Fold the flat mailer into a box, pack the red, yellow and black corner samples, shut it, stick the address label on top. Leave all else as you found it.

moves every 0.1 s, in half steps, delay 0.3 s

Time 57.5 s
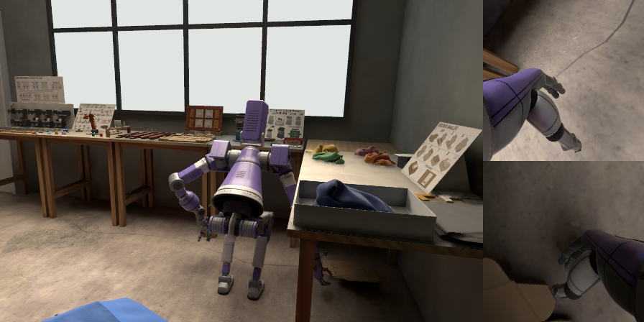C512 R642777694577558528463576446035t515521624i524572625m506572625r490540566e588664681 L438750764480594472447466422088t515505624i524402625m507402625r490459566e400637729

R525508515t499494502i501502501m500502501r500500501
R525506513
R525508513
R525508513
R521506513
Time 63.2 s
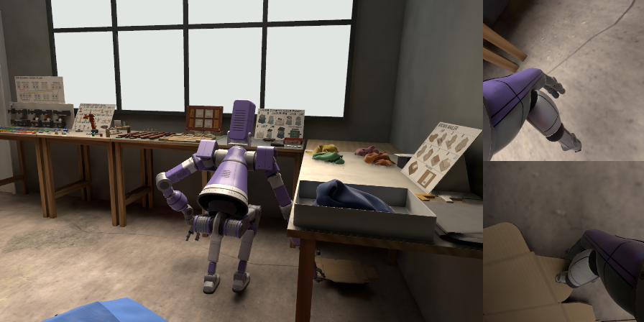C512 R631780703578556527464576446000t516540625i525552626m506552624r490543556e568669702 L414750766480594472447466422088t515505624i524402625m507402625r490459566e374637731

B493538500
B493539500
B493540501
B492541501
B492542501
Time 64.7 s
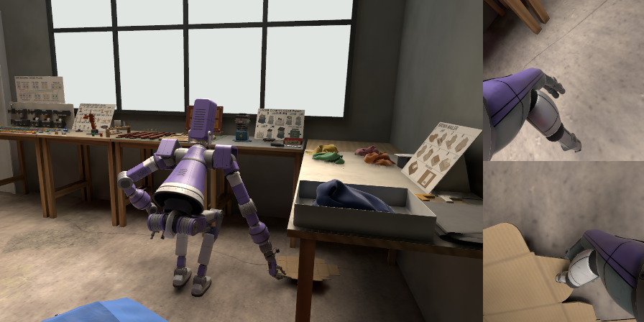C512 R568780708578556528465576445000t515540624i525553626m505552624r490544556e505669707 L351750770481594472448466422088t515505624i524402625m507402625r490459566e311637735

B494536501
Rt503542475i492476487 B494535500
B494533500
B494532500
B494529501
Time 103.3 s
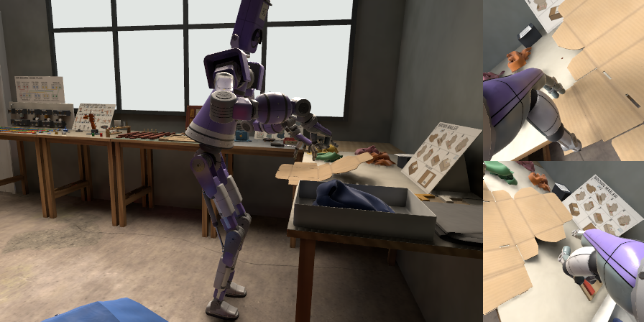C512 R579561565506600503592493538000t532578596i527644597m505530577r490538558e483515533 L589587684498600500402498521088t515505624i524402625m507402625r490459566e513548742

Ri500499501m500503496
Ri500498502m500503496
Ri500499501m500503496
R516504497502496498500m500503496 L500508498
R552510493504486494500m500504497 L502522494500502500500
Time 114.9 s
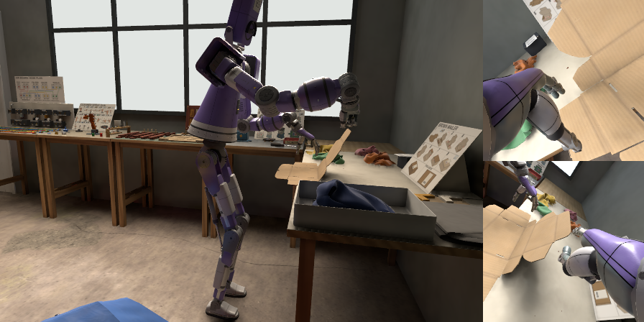C512 R605536565507599511544487589000t531578595i527644597m505540564r490538558e526507556 L592578683502600499402502522088t515505625i523402625m506402626r490460566e506543730

R467544448469480514500 L492506470508540498500
R467554458469482514500 L490508471508540498500
R465576476469486514500 L490508469506540498500
R466594498471494512500 L490506469504538498500
R471610510475498510500 L492506466504540498500
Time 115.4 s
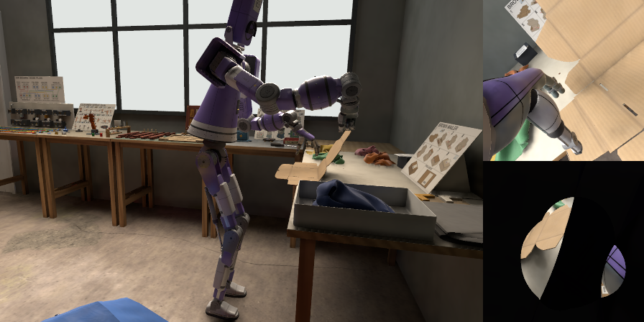C512 R600543557500600495534504594000t531578595i527644597m505540564r490538558e526505554 L590578678504600503409502542092t515507625i523400625m506400626r490460566e509541734

R477610513480500505500 L494506468504540500500
R481612515486500505500 L494508468504540500500
R487606515490500503500 L494506468504538500500
R499594518 L494506466502538500500
R510576525 L496506468500540500500
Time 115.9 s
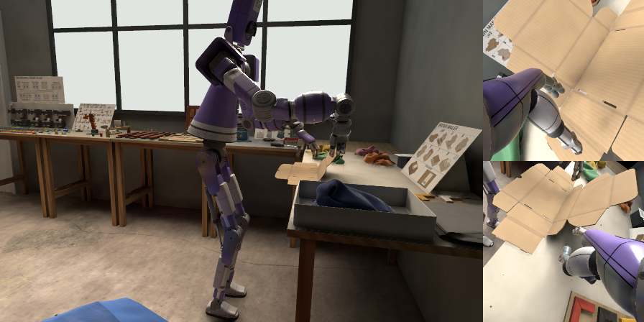C512 R592568556492596473528528592000t531578595i527644597m505540564r490538558e521515557 L588580670507600506430501571092t515507625i523400625m506400626r490460566e517538737

R506556536 L498506470500540500500
R498536538 L498504474500540500500
R493518524 L496502474500540500500
R497506510 L496504474500540502500
L498504474500540502500
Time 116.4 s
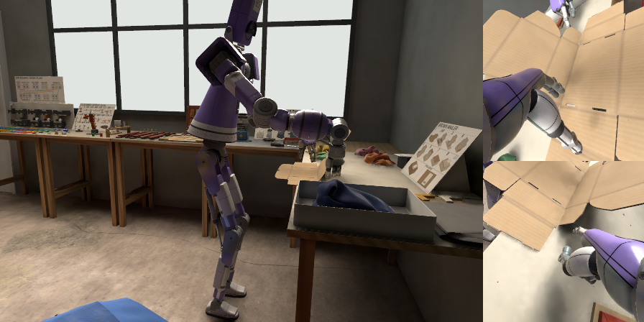C512 R592588562491595470528531591000t531578595i527644597m505540564r490538558e522520564 L587582662510599505459499591092t515507625i523400625m506400626r490460566e526535737

L498504474498540500500
L498506472498540500500
L496508466500538500500
L495514454500534502500
L493522446500526502500
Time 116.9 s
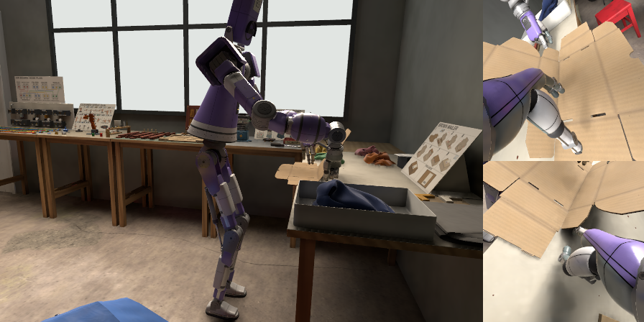C512 R591590564491595470528531591000t531578595i527644597m505540564r490538558e522521565 L587583655511599501493500600092t515507625i523400625m506400626r490460566e535532734

L493532452498514500500
L494536468
L495534486500500500500
L498526496
L500518502m500499500
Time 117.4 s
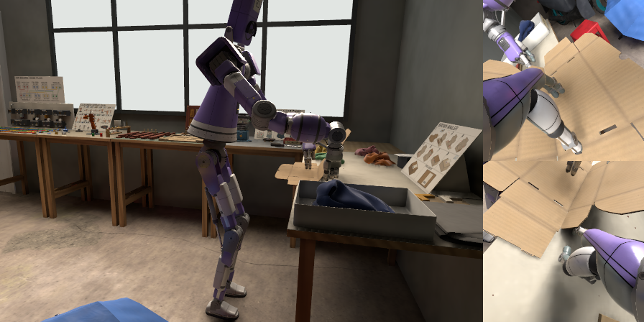C512 R591590564491595470528531591000t531578595i527644597m505540564r490538558e522521565 L585588644511599498516500599092t515507625i523400625m506400626r490460566e540534724

hold
Lt500499500m500498500
Li501500500
Lm499497501
L498516502504500500500t501498500
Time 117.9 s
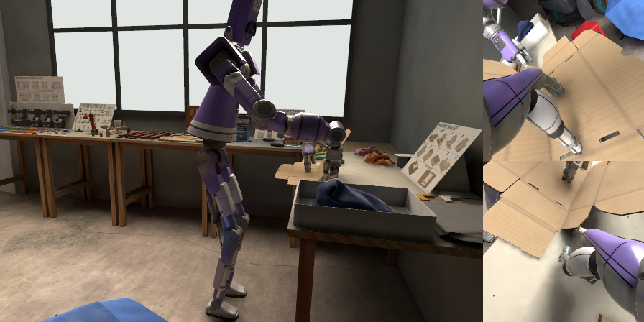C512 R591590565491595470528531591000t531578595i527644597m505540564r490538558e522521565 L585591642511599496516502599092t515508624i523400625m507401625r490460566e540534723

Lm499497501
hold
Lt501497501m499496501
R502498496 Lt501496501
Lm499495500
hold
Lt501496501
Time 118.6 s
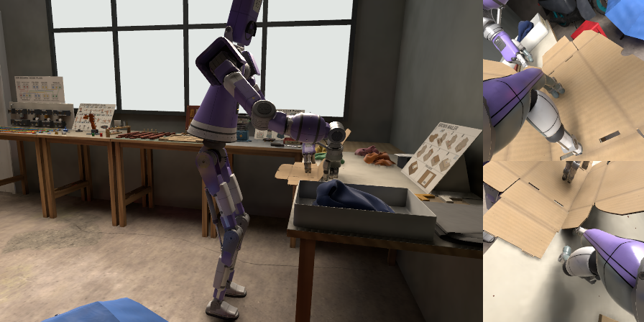C512 R591590565491595470528531591000t531578595i527644597m505540564r490538558e522521565 L585591642511599496516502599093t515508624i523400625m507401625r490460566e540534723

Lt501495502m499495501
R488494505
R463480510502502500500
R441476519504506500500 Li501501501
R434480528506508498500
R438490540506512498500i501500500 Lt500498500m500498500
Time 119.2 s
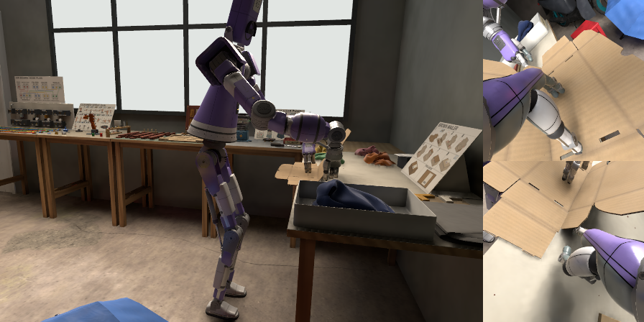C512 R589589565491595470528531591000t531578595i527644597m505540564r490538558e517523562 L585591643511599496516502599093t515507625i524399625m506399625r490460566e540534723

R445496549508518500500 Lt500495501i500503500m500503500r500500499
R461502558510520499500i502500499 Lt500490502i500506500m500506500r500500497
R478508567510520497500i503500499 Lt500486503i500507501m500507501
R500512572508520496500i504502498 Lt501489502i500505501m500504500r500500497
R520514571504520498500 Lt501492501i500503501m500502500r500500497
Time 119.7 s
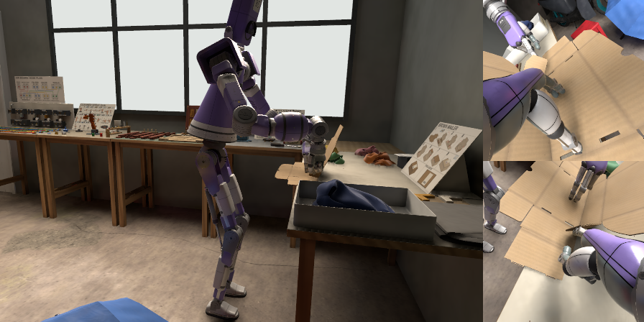C512 R574585575490597476539526588000t531578595i526643597m505540564r490538558e499528557 L585591642511599496516502599093t515508624i524400626m506400625r490460566e540534723

R525512553502514500500i501502499 Lt501495501i500502501m500500501
R516506527i498502498 Lt501496501m500499501r500499497
R493500488502502500500i495501499 Lt501498500i500501500m500499500r500499499
R467494452i493503495 Lm500498500
R442494435504500498500i494505492 Lt501499500r500500502
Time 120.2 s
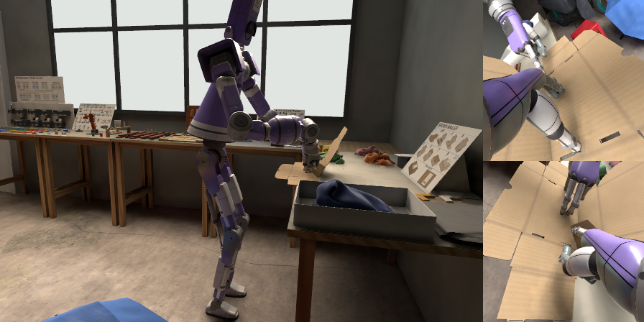C512 R575588591488598482553521582000t531578595i530644596m505540564r490538558e499533564 L585591642511599497516501599089t514505625i524400626m506403625r490459561e540534722

R425496446506502496500i498505493 Lr500501503
R410500469512506491500i503502497
R397504490517510489500i505499501 Lm500497500
R392508504521516485500i504498503 Lt501499500r500500501
R392512508523520483500 Lr500500501
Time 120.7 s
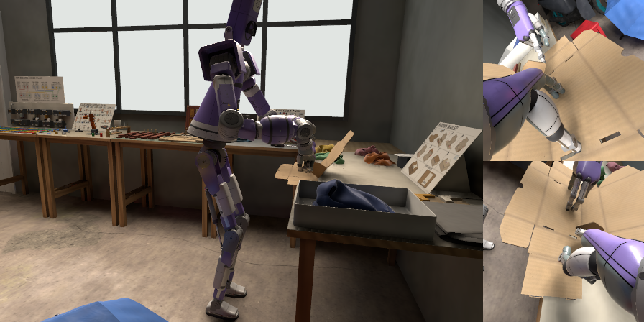C512 R562586580491599486554517582001t531578595i522648591m505540564r490538558e481529554 L585591642511599497516501599089t514506624i524400625m506403625r490459562e540534722

R397518516521522483500 Lr500500501
R401524528519524485500i500499500 Lr500500501
R413530547515524487500i500499501e393486554
R428534566510522491500i500498502e410502571
R443538583508520494500 Lt501499501
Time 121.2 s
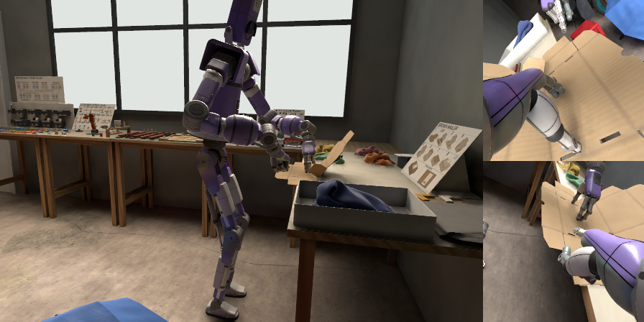C512 R536589583505600504567494574000t531578595i527646594m505540564r490538558e447520555 L585591642511599497516501599091t514506624i523400625m506401625r490460564e540534722

R457542593506520492500
R469550592506520492500
R487556583506520494500
R502560568506516494500
R515562553504514494500
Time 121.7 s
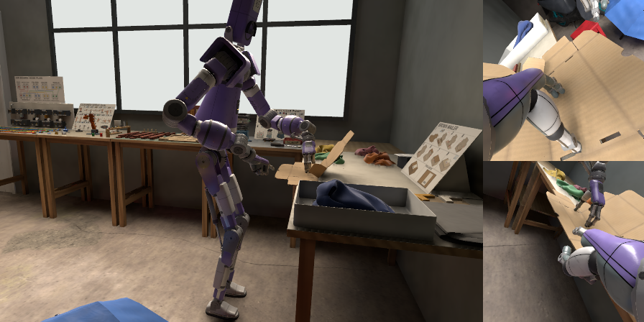C512 R520598602515598510579482558000t531578595i527644596m505540564r490538558e430524575 L585591642511599497516501599091t514506625i523400625m506401625r490460564e540534722

R527550543502510496500e523536551
R538524534e523534553
R546506527e527532549
R549500519500500500500e528528538
R541488512500500502500
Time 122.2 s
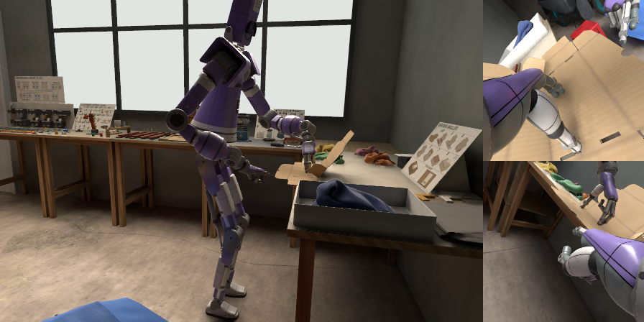C512 R523612618521597512585476547000t531578595i527644597m505540564r490538558e433533590 L585591642511599497516501599091t514506625i523400625m506400625r490460564e540534722

R520470505498498504500
R506454498496494506500
R504448494494492508500
R508448492495492510500i499502497
R516448491495494510500i498505494
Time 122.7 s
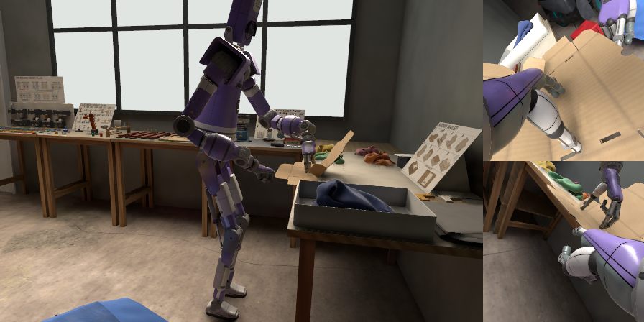C512 R531609621519598511585478549000t531578595i527642598m505540564r490538558e436536598 L585591642511599497516501599091t514506625i523400625m506400625r490460564e540534722

R523450489495494510500i497508490
R527452488495494510500i497508489e530518500
R533454488493492510500i497508490e542522498
R537458488493492512500i498505494
R541460488491494515500i499502498
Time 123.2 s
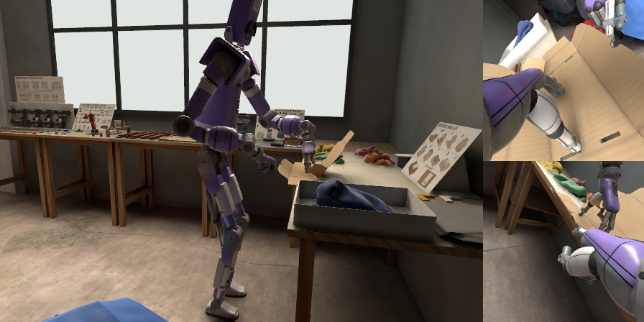C512 R534597619509599506583489555000t531578595i526644596m505540564r490538558e440538599 L585591642511599497516501599091t514506625i523400625m506400625r490460564e540534722

R545464487489494517500i500501499
R547470487487494517500i498501499
R551476485487492517500i496502497
R553482485485492519500i493504494
R557488485483492521500i491505492
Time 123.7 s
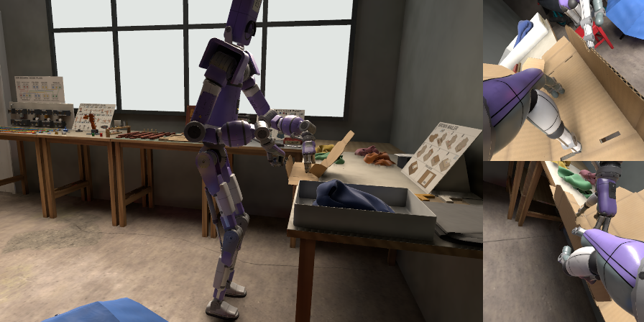C512 R542587615496600496579505562000t531578595i529643598m505540564r490538558e456545595 L585591642511599497516501599091t514506625i523400625m506400625r490460564e540534722

R547494487485496517500i488506491e585506483
Ri488505493e547502487
R510502495496502504500i492501498
Ri498496505
R504502498i504495508
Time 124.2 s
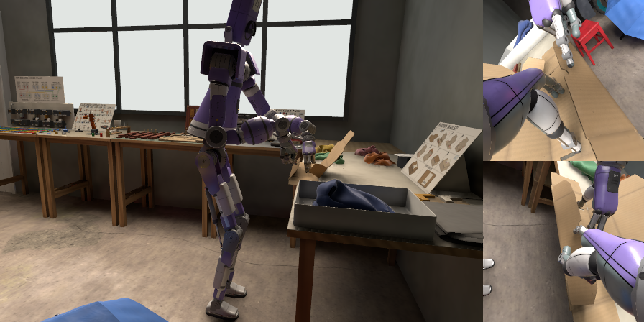C512 R553584611482597483571525565000t531578595i523647591m505540564r490538558e476547591 L585591642511599497516501599091t514506625i523400625m506400625r490460564e540534722

Ri509495507
Ri512493508
Ri510491508
Ri503502497
Ri492507493
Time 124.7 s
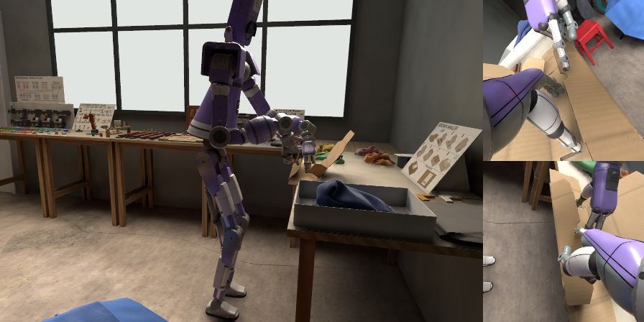C512 R553583611481597483572525565000t531578595i529644597m505540564r490538558e477548591 L585591642511599497516501599091t514506625i523400625m506400625r490460564e540534722

Ri487507493
R489502491504504496500i487506493
R464506472513508485500i487505492
R445510453517510479500i487504492
R443514443513508483500i489501497
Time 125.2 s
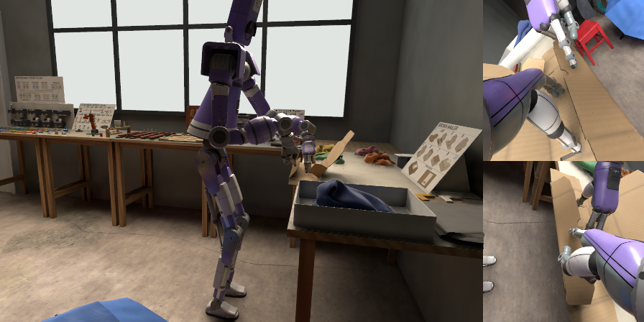C512 R553584611481597483571525565000t531578595i531643598m505540564r490538558e475547591 L585591642511599497516501599091t514506625i523400625m506400625r490460564e540534722

R450518439509500489500i496497504
R456524434506492494500i506495508
R462528432502488498500i513495508e462472462
R468526430502488500500i513494507
R482516431500490500500i507497503
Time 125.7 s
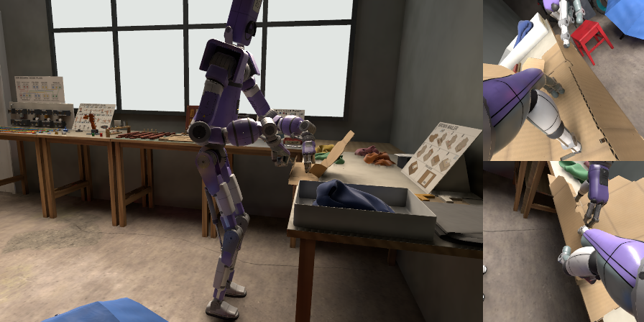C512 R540587600494600495576508565000t531578595i518646592m505540564r490538558e453541582 L585591642511599497516501599091t514506625i523400625m506400625r490460564e540534722

R496506428i499501499
R521494441498494502500i495503497
R550486465494490506500
R572482492490486509500
R581482509488484509500i497502497
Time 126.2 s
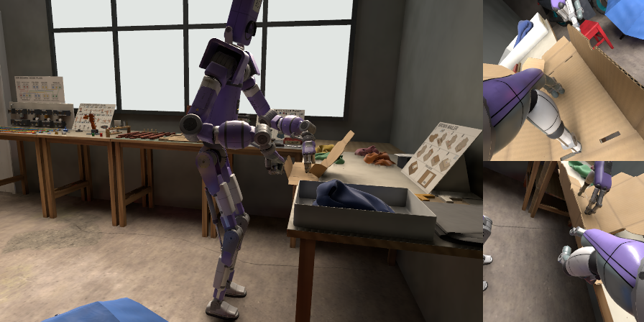C512 R535591582495600495570507571000t531578595i530642599m505540564r490538558e452536572 L585591642511599497516501599091t514506625i523400625m506400625r490460564e540534722

R576486528488482509500i495503495e598518498
R565490546490480509500i495504494
R546496561494478506500i496504495
R522504571496476502500i500500501
R505508560500482500500i504495507
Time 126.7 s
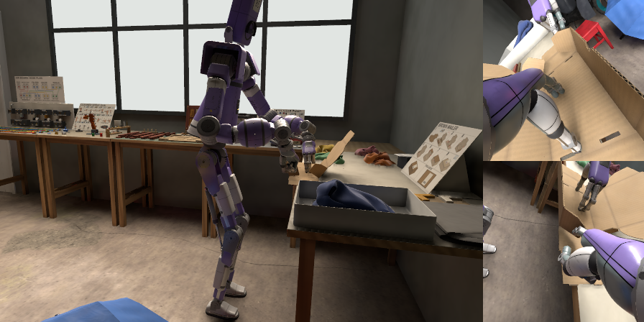C512 R552587582489598485558518579000t531578595i525643596m505540564r490538558e475539568 L585591642511599497516501599091t514506625i523400625m506400625r490460564e540534722

R498506534500490498500i509495507
R501504484502502498500i511494507
R502506436508514496500i509497503
R494510402514522493500i504501498e462486474
R474516395515526489500i497506493e443486479
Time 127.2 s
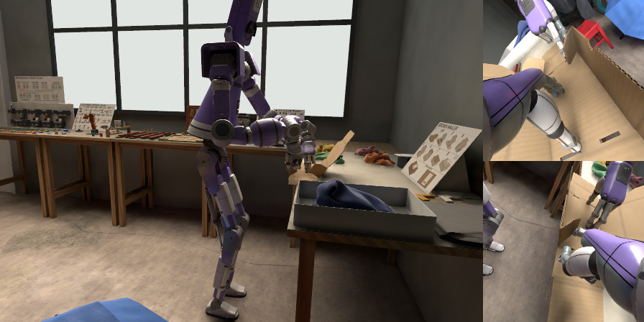C512 R556588595491598481546521586000t531578595i528641600m505540564r490538558e480541571 L585591642511599497516501599091t514506625i523400625m506400625r490460564e540534722

R448522405517528487500i494506493e419484489
R423530420519526485500i494506493e400484502
R412540439519524483500
R413550455521524481500
R430560470517522481500
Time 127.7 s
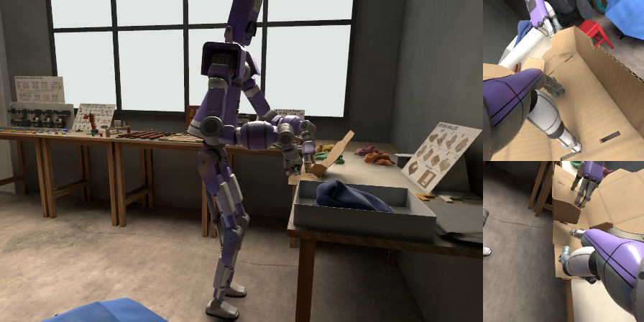C512 R549591572496600496564505576000t531578595i529642599m505540564r490538558e464537567 L585591642511599497516501599091t514506625i523400625m506400625r490460564e540534722

R449572481513516485500
R479564491507510490500
R510548497
R534526504
R543510510
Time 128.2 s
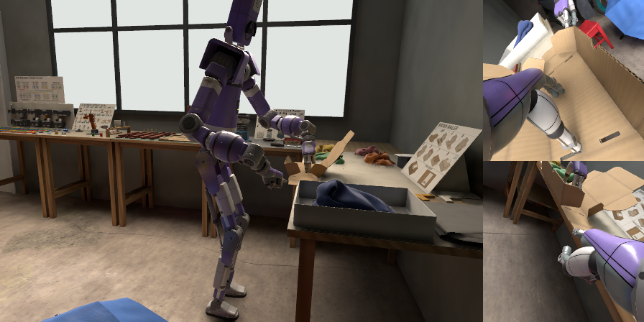C512 R532606564512599511576484563000t531578595i527644597m505540564r490538558e451537575 L585591642511599497516501599091t514506625i523400625m506400625r490460564e540534722

R539484510498496502500
R524456505496494504500
R516436501496490506500
R514432503496488506500i500505493
R521436515494486506500
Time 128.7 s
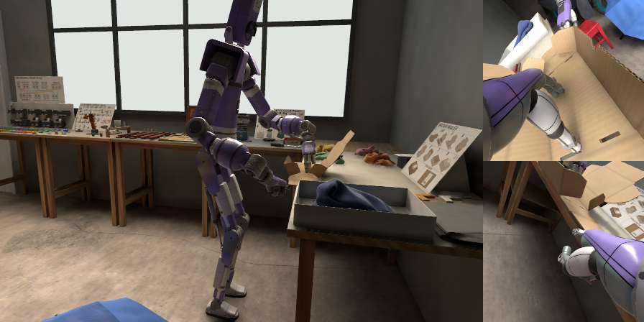C512 R540608565513599511576483563000t531578595i527644597m505540564r490538558e457539574 L585591642511599497516501599091t514506625i523400625m506400625r490460564e540534722

R526444529494486506500i499505493
R531456542494486506500i499505492e522502493
R533466552494486506500i500504493
R536474560492484506500i502504493
R536478564490480509500i504504493
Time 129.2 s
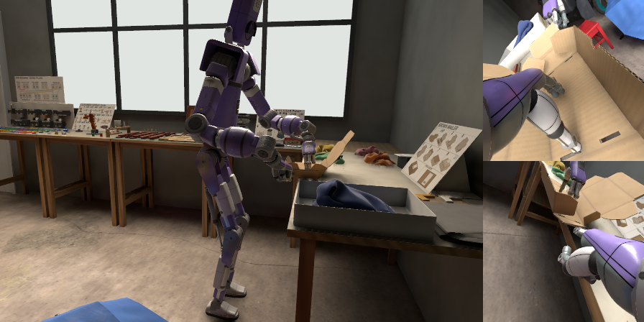C512 R544592569507600507569491572001t531578595i526648592m505540564r490538558e459536568 L585591642511599497516501599091t514506625i523400625m506400625r490460564e540534722

R532480566487482511500i506503494
R524482567481488515500i505499502
R515482553483494513500i504495507
R508490528i501493510
Ri499489514
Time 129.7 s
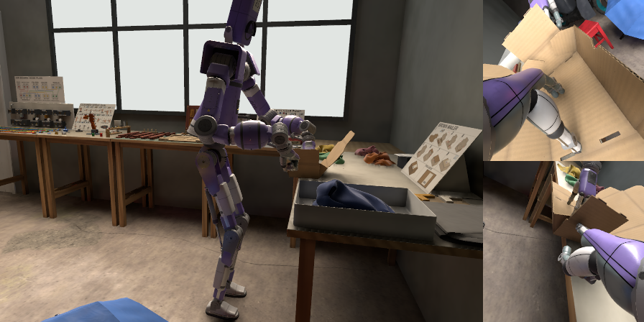C512 R552586584499600498558502581003t531578595i529651585m505540564r490538558e469538567 L585591642511599497516501599091t514506625i523400625m506400625r490460564e540534722

Ri497487514
Ri496487514
R498508498i496487513
R493516480500500500500i496487513
R487528449508502496500i497487513
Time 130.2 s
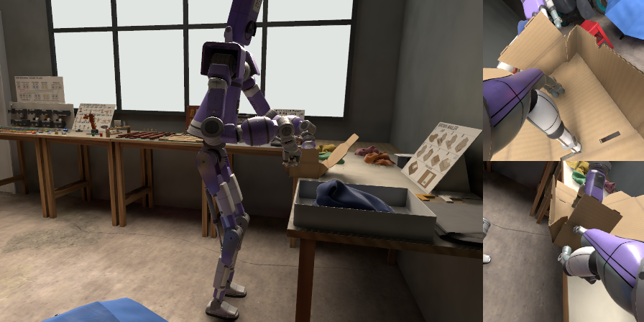C512 R553583589496600494557507582000t531578595i528646594m505540564r490538558e472539568 L585591642511599497516501599091t514506625i523400625m506400625r490460564e540534722

R470534430512508493500e456490495
R450532431506520496500i499486513
R429520452500528500500i501486513
R414498471496528502500i504498502
R413468483496526502500i502508493
